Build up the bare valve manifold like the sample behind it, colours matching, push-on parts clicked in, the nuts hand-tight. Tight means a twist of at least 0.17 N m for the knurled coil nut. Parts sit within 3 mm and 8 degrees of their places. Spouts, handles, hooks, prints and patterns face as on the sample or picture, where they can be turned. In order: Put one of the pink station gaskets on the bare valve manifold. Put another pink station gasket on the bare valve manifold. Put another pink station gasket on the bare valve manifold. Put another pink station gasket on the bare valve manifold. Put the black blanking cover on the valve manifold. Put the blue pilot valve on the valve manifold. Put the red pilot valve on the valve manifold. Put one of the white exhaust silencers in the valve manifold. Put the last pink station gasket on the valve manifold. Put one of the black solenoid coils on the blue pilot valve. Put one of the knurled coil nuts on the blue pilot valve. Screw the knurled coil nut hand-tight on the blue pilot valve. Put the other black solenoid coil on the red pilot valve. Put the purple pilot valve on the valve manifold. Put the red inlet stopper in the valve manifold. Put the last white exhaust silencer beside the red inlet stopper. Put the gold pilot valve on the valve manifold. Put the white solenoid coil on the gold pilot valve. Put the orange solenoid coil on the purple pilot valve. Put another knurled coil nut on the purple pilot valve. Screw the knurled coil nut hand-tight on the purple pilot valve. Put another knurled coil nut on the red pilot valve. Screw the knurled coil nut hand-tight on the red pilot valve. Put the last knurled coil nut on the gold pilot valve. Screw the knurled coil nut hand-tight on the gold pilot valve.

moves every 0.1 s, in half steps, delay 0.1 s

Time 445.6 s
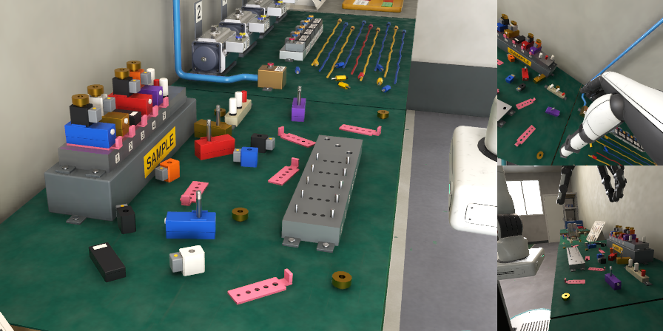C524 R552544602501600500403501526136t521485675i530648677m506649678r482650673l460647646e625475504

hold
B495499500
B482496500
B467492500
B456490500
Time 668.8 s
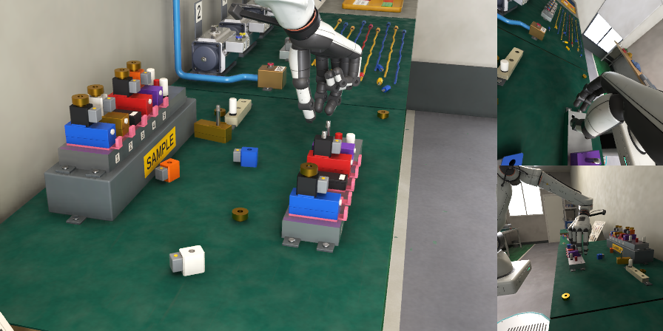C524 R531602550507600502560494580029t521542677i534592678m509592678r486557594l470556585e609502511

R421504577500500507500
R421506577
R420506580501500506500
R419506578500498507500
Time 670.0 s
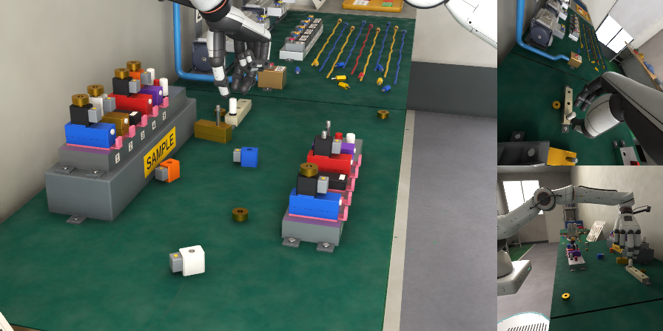C524 R491605588500600501560499580029t521542677i534592678m509592678r486557594l470556585e575536530

hold
R500510500501500502500
R500520500
R502524499
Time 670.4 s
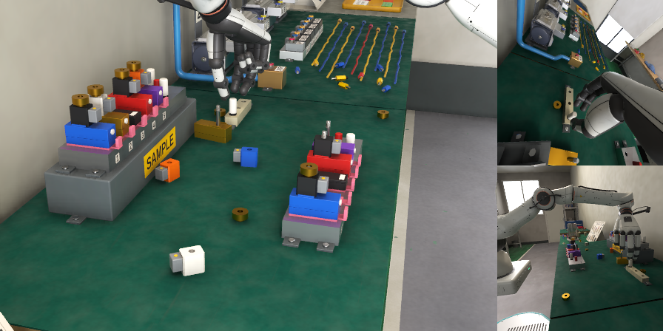C524 R491606588500600501560499580029t521542677i534592678m509592678r486557594l470556585e575536530

R503520501
R503518501
R501514502
hold
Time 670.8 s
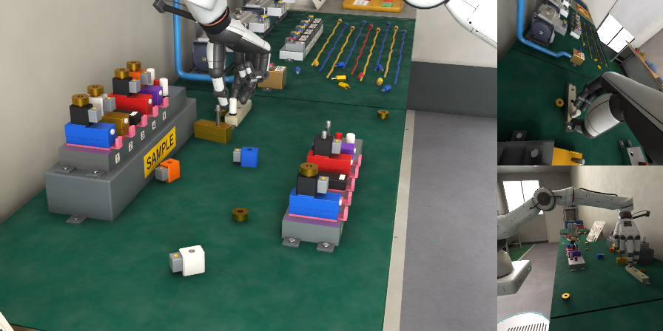C524 R491611588500600501560499580029t521542677i534592678m509592678r486557594l470556585e574537530

R502500499
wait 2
R503498501t500503500i500497500m500498500
Rt500505500i500495500m500495500
Rt500505500i500495500
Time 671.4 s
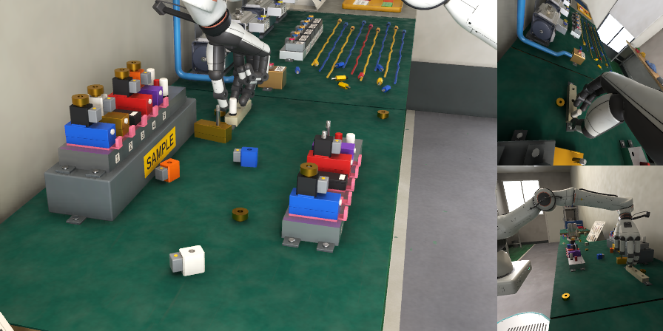C524 R491612588500600501560499580028t521542677i534591678m509591678r486557594l470556585e574537530

Rt500505500i500495500m500495500
Rt500504500i500495500m500495500
Rt500504500i500495500m500495500
Rt500504500i500494500m500495500
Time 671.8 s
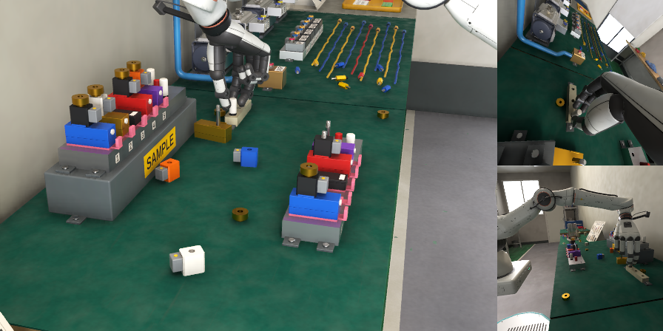C524 R491612588500600501560499580017t521547677i534586678m509586678r486557594l470556585e574537530

Rt500504500i500494500m500495500
Rt500502500i500494500m500499500
Ri500498499
Rt501513496i498495497m500495497r500500498l500500498
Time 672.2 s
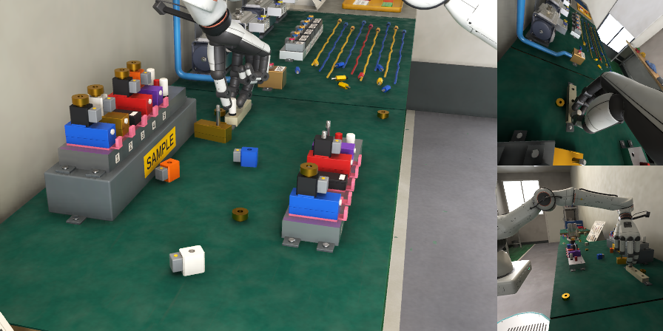C524 R491611588500600502560499580008t521550677i534579679m509581678r486557594l470556585e574537530

Rt502523492i497491496m499489495r500500496l501500496
Rr500500496
Ri498490497r500500496l501501496
Ri498489496r500500496l501501496
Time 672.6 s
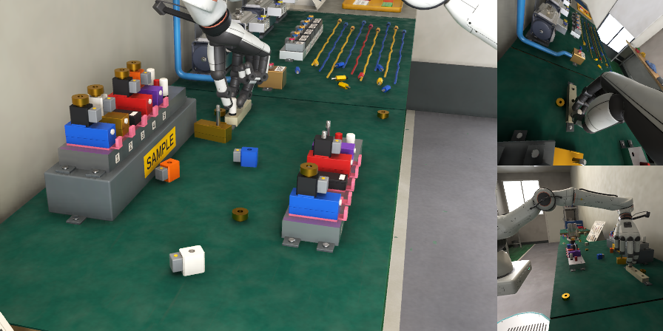C524 R491612588500600501560499580005t521553676i533579678m509580678r486557591l470556582e574537530

Rr500500496
Rt503521492r500501496l500501497
R502496499t503522492m500489495r500501496l500501497
R502486499r500501496l500501497
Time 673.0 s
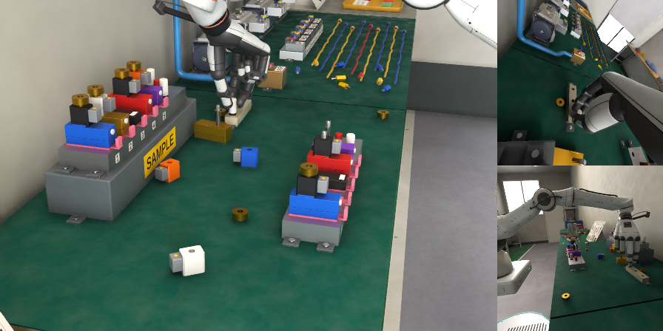C524 R491612588500600502560499580005t521553676i534578678m508580678r486557586l470557578e574537530

R503472498r500501496l500501497
R508458495l500501497
R518450487
R543452466t503523492i497488496r499502499
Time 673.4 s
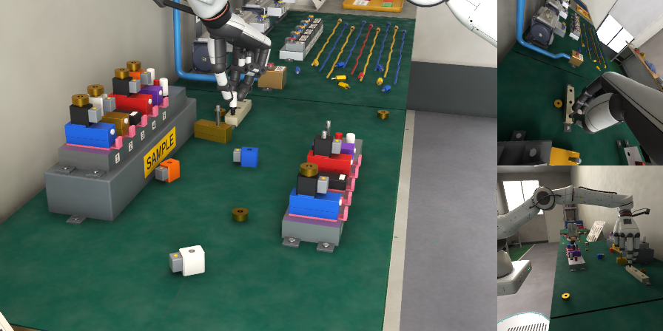C524 R491607588499600501560499580005t521553676i534578678m509580678r486558581l469559574e575535530

R566462447t503524491i497488495m499488494r499502499l500501499
R581478433t503527490i497486495m499487494r499502499
R586492430500500500500t503528489i497486494m499486493r500502499
R588500429
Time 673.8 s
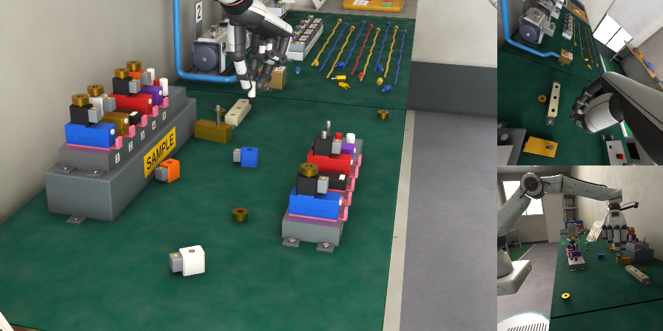C524 R503599578498600502560500580004t521553676i534578678m508580677r486560580l469560572e588518523

R589502428
R589504428
R589504431498500497500
R582506435
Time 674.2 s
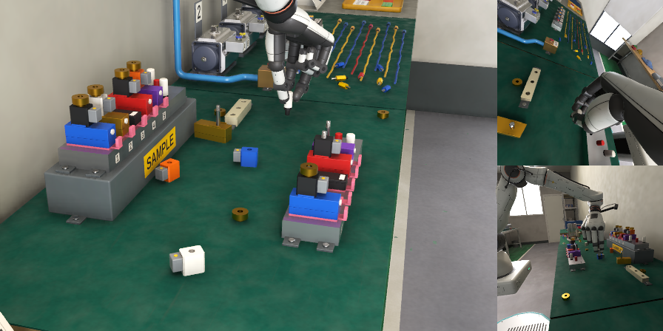C524 R522600562497600502560500580004t521554676i534578678m508580677r486561579l469560572e605504516

R570508442
R552514458
R532516475
R513512490
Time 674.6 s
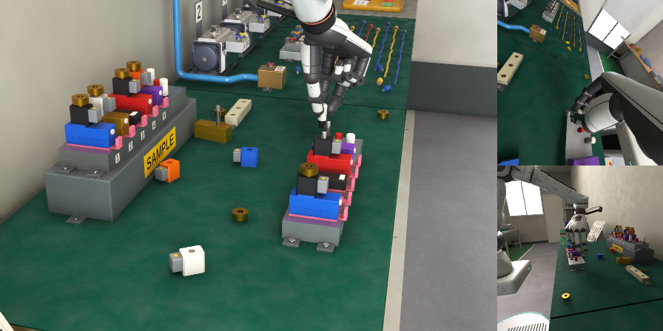C524 R537602550498600502559500581004t521554676i534578678m508580677r486561579l469560572e618498511

R503504498
hold
hold
hold
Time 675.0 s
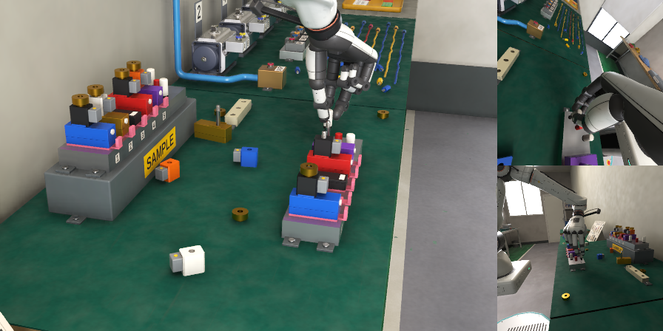C524 R538603549499600501559500580004t521554676i534578678m508580677r486561579l469560572e618498511

R502504499
R503508501
R503510501
R503508501
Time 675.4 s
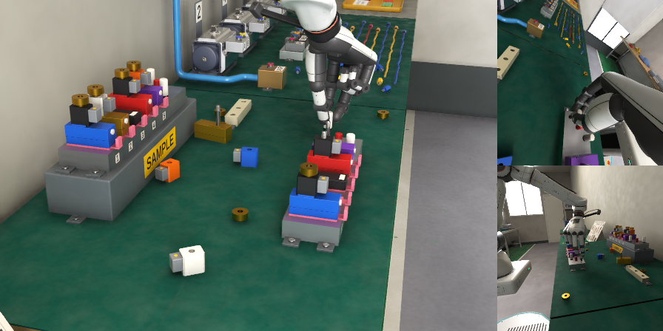C524 R538605549499600501559500580004t521554676i534578678m508580677r486561579l469560572e618498511

R502508499499502498500
R502508499
R501506502500500500500
R503506501
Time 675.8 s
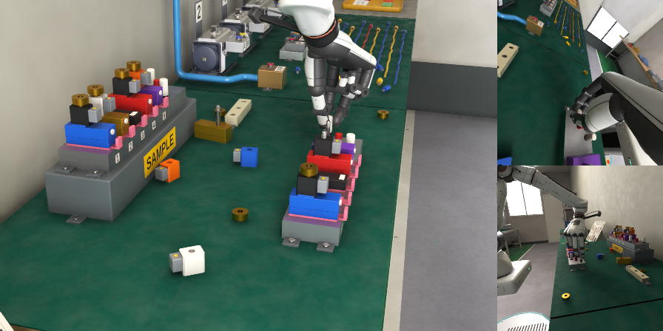C524 R538607549500600501560499580004t521554676i534578678m508580677r486561579l469560572e616499511

R503508501
R502508499
R502508499
R503508501
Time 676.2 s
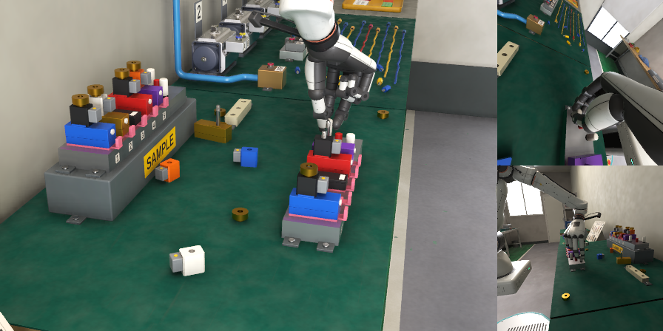C524 R539608549500600501560499580004t521554676i534578678m508580677r486561579l469560572e616499511

R501508502
R501508502
R503498501
hold
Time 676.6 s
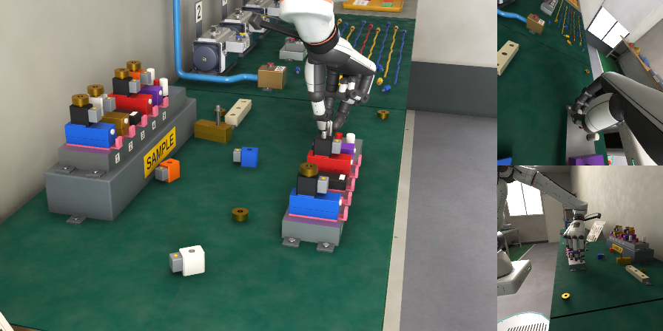C524 R539609549500600501560499580004t521554676i534578678m508580677r486561579l469560572e615499511

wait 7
Rt502514495i498493497m500493497
R502500499t500501500i500499500m500499500
Rt500499500i500501500m500501500
Rt500499500i500501500m500502500
R501500502t500498500i500502500m500502500
R501498502t500498500i500502500m500502500
Rt500497500i500504500m500504500
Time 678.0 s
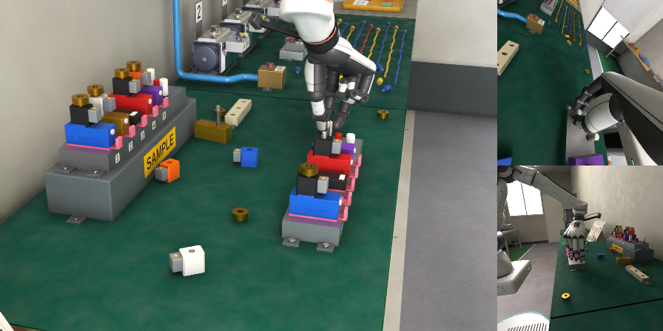C524 R539609549500600501560499580009t521551676i534580678m508582678r486561579l469560572e615499511

hold
Ri500503500m500502500r500499501l500499501
Rr500498506l501498505
R502496499t500497500i500503500m500502500r500498505l502496506
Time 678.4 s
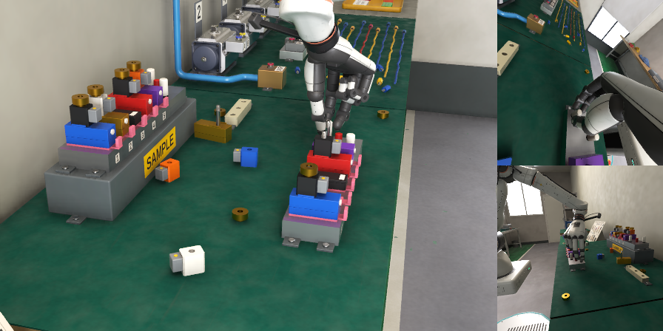C524 R538609549500600501560499580016t521548676i534584678m508586678r486560580l468559573e615499511

R502484499t500492500i500509500m500507500r500497509l501499506
R497470502t500489500i500511500m500510500r500500506l500499503
R479458508500498500500r499500505l500499502
R457454515500496500500r500500503l500500502
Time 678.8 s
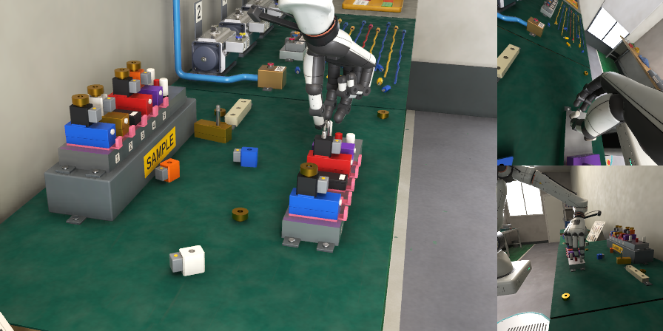C524 R538605549500600501560499580033t521540676i534594678m508594678r486558589l469557579e616499511

R432466523500494500500r500500503l501500502
R416482528500494500500r500500503l501500502
R407494532500492500500r500499502l501500502
R406500530501492502500l500500502
